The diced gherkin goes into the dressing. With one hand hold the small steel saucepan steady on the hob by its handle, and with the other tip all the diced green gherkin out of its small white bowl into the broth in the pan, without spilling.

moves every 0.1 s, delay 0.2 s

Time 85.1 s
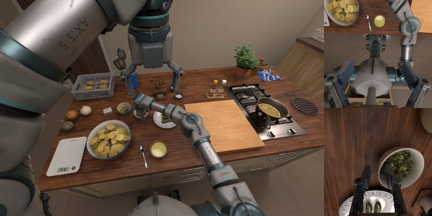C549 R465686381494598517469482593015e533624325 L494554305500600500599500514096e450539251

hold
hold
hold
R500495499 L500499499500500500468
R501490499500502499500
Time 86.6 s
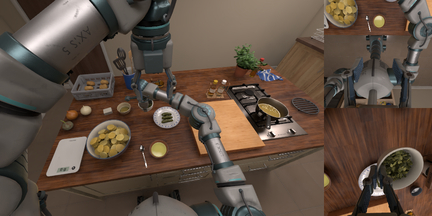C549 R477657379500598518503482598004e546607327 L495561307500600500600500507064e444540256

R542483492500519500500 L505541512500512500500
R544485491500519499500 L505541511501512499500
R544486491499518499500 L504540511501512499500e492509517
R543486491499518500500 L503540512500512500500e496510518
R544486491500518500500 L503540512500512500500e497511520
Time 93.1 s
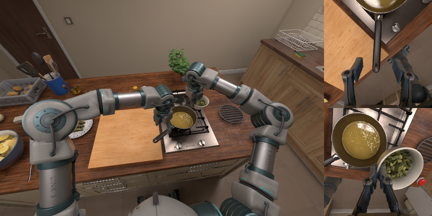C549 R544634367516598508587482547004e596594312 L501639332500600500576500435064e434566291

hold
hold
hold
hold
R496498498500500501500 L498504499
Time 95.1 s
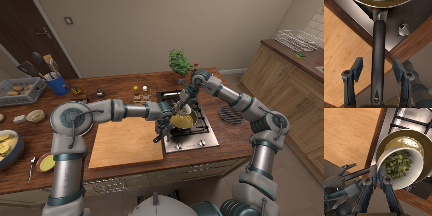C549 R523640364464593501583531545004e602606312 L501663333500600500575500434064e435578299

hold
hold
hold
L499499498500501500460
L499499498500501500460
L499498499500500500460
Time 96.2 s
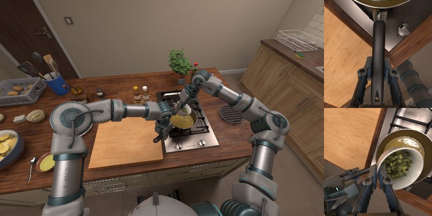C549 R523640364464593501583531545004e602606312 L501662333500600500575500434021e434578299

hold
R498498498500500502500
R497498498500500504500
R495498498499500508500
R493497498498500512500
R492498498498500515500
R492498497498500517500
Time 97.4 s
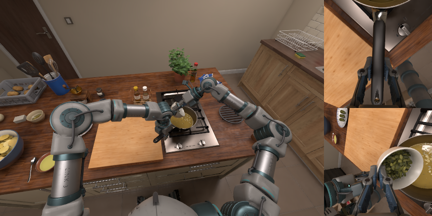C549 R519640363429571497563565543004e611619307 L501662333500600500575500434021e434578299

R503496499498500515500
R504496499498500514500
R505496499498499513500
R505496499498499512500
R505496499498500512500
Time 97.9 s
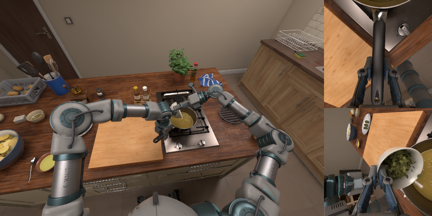C549 R521639364412547494541582540004e616627302 L501662333500600500575500434021e434578299

R505497500499500512500
R506497500499500513500
R506497499498500513500
R506497499498500512500
R507498500499500512500
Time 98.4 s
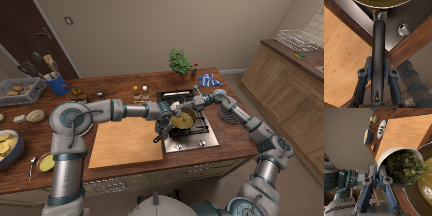C549 R525638364403524493520591537004e618634299 L501662333500600500575500434021e434578299

R508497500499500512500
R508497499498500513500
R508497499498500513500e499511498
R508498500498499512500
R508498500499499512500
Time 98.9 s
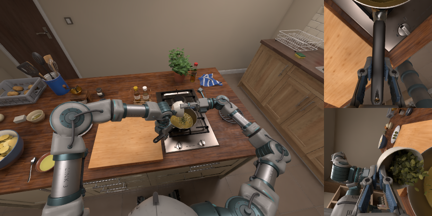C549 R529638365400501493498594534004e619641296 L501662333500600500575500434021e434578299

R508498500499500513500
R509498500498500513500
R509496499498500514500
R510495499498500515500
R510494500498499516500
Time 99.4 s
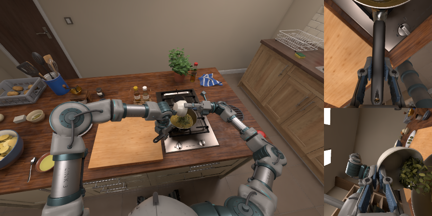C549 R535638366403476493475592531004e617648295 L501662333500600500575500434021e434578299

R511492501498499517500
R510492500498500516500
R508494499498500514500
R506495499499500510500
R503496499499500506500
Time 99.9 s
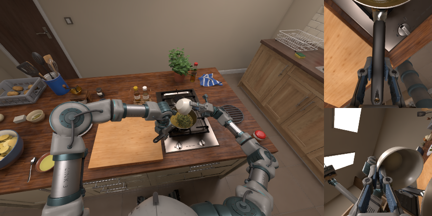C549 R541635366414449494449582527004e614656294 L501662333500600500575500434021e434578299

hold
hold
hold
R496496498501500497500 L499499498500500500540
R493493497502500494500 L499499498500500500540
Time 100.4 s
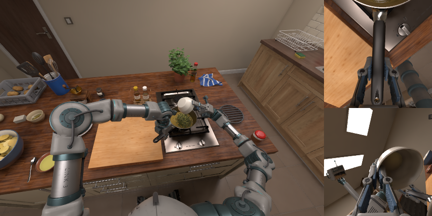C549 R543635367419442495443578526004e613658294 L501662333500600500575500434021e434578299

R489489496502500488500 L499499498500500500540
R485486495503500482500 L499498499500500500539
R482485495504500477500
R479486495504500474500
R478489495504500473500 L498495499
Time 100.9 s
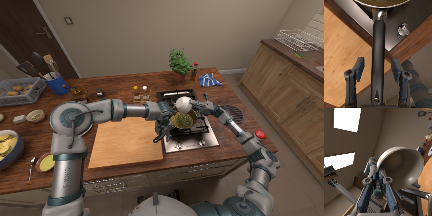C549 R538630366408462493461588529004e617648295 L501662333500600500575500434070e434578299

R479491495504500473500e502466509 L498489499
R480493495504501473500 L499481498
R481494495504501473500 L499474498
R482495495505500473500 L495467497500499500500
R482496497506499474500 L491462496501497500500e494485489
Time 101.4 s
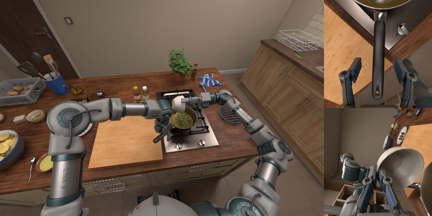C549 R527626364401512492509593535004e618630300 L501657333500600500575500434070e433575298

R479498499508496477500 L485462494500495500500e490482486
R477499500510492480500 L479463491500493500500e485484485
R474501501513488483500 L471469489500491500500e478486484
R472502503514484486500 L465475487500491500500e473488482
R471502504515482487500 L460482485500491500500e469491481
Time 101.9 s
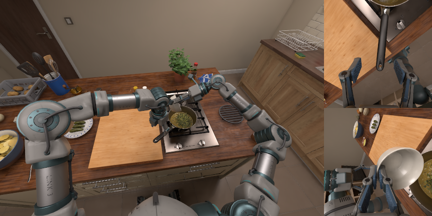C549 R516626364417555489543575551004e606617311 L493637331500600501581500441070e423565289

R471503504515482487500 L457487483499491500500e467494480
R471502504516483487500 L456489483499491500500e466496479
R472502503516482487500 L455490483499491500500e466498477
R472502504515482487500 L455491482499491501500
R472502505515482487500 L456491482500491501500
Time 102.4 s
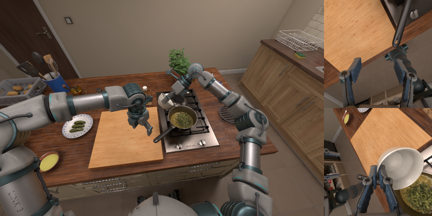C549 R501628367440578483535545582004e584608322 L471629323501600501590500456070e404561275

R472502505516482487500 L460491485500492501500
R472502504516482487500 L466492487499493500500
R472503504516483487500 L476495490499495500500e481510490
R472503505516483488500 L486497493500497501500e488509497
R473502506515482488500 L494498497500498501500e495506501
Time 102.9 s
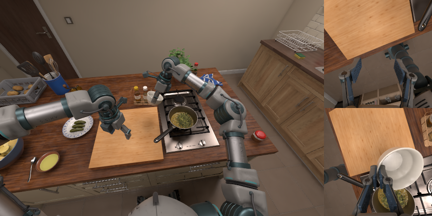C549 R486631371467594491510513599004e561600325 L451625315501600500595499470070e388565263

R474502506515482488500
R477502505514484489500
R481500504512486491500
R487500502509490493500
R493499501506494496500
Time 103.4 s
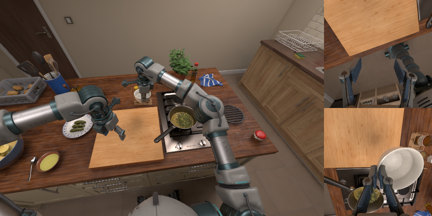C549 R472633375490599510477488597004e540595322 L448625314500600500596500472070e387566263

R498499500
hold
hold
hold
R501498498501500500500
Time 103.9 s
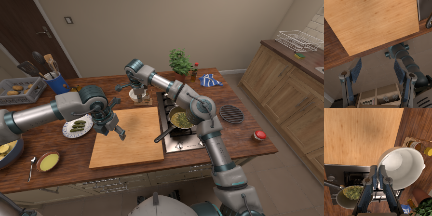C549 R468633376494599516469483593004e537594321 L448625314500600500596500472070e388566263

hold
L502498499
R502498499 L504498499
hold
hold
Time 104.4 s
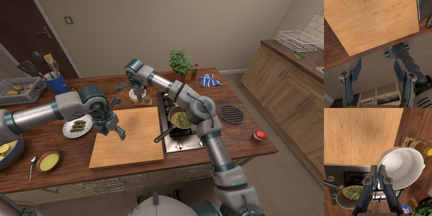C549 R468633375494598517469482593004e537594321 L449625314500600500596500472070e388566263

hold
hold
B500502500
B500507500
B500515500
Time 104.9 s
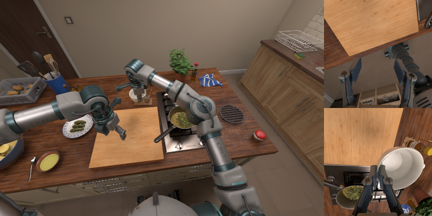C549 R468633376494598517469482593004e536594321 L449625314500600500596500472070e388566263

B501522500
B501529500
B501536500
B501542500
B501546500
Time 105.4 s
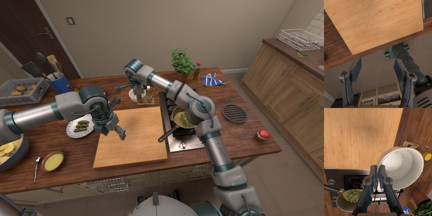C549 R466633375494598516469482593004e530594320 L447624314500600500596500472070e381566262

B501551500
B501556500
B501560500
B501563501
B502566501
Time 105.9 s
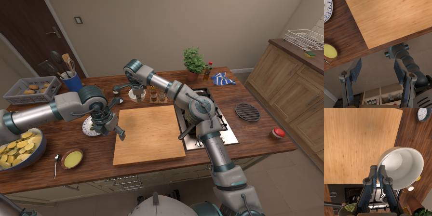C549 R467633375494598517469482593004e531594320 L448624314500600500596500472070e382566262

B502568500
B502570500
B501571500
B501571500
B502570501
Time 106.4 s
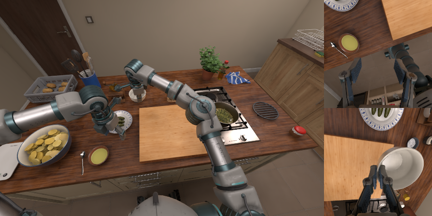C549 R467633375494598517469482593004e531594320 L448624314500600500596500472070e383566262

B502569501
B502566500
B501563500
B501560500
B501556500
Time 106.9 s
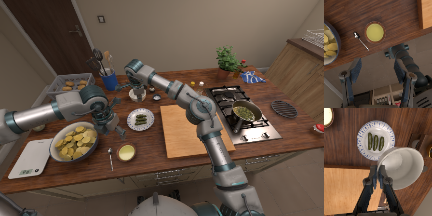C549 R468633376495598517469483593004e534594321 L449625314501600500596499472070e385566263

B501552500
B501547501
B501541501
B501535500
B501529500
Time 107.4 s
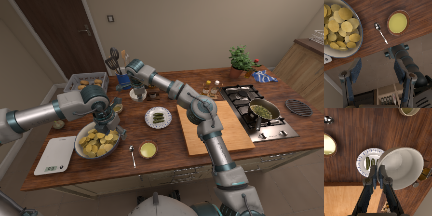C549 R469633376494598517469482593004e537594321 L450625314501600500596500472070e388565263

B501522500
B500515500
B500508500
hold
hold
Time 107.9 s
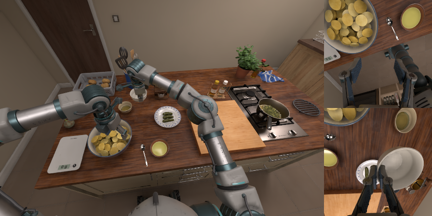C549 R470633376495598517469483593004e541594322 L451625314501600500596499472070e391565264

hold
R501498498
hold
hold
R499504499
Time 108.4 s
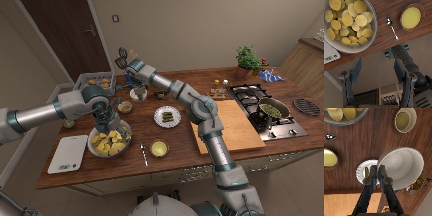C549 R468633376494598516469482593004e537594321 L449624314500600500596500472070e388565263

R501511501
R501522504
R501533506
R500542508500501501500
R500546509
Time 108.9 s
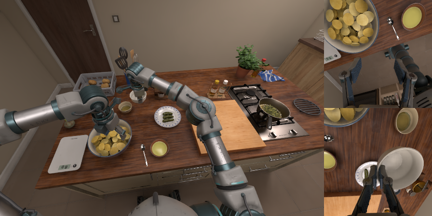C549 R468641377495598516469483593004e537600323 L449625314500600500596500472070e388566263

R499547508501501500500
R499546507
R500543504
R501540502
R501534501
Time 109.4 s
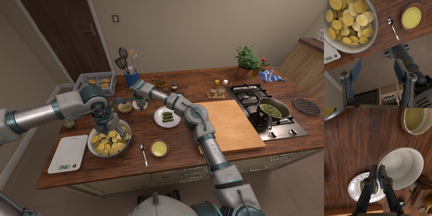C549 R467668382495598517470483594004e535614325 L449625314500600500596500472070e388566263

R501528499
R501519498
R502512498
R502507498
R501503499
